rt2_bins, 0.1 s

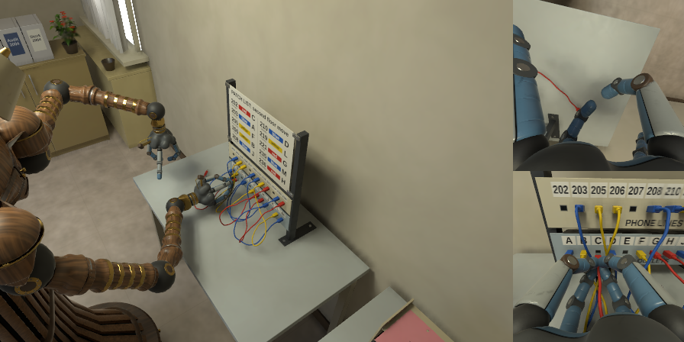R 799 267 886, 99 17 0, 12 -70 -70, 2, tips 0 -11 177, 11 0 178, 0 11 178, -11 0 178. L 555 508 928, 0 -1 -100, -91 41 0, 21, tips 0 21 163, 144 0 160, 0 -20 163, -146 0 157. Base. Camera 374 -921 2049, 33 68 -65, 91 -42 2

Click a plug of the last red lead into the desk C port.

0 131 129 128 125 128 126 255 128 128 128 128 128 128 128 128 128 128 128 128 128 128 128 128 128 128 228 128 128 128 128 128 128 128 128 128 128 128 128 128 128 128
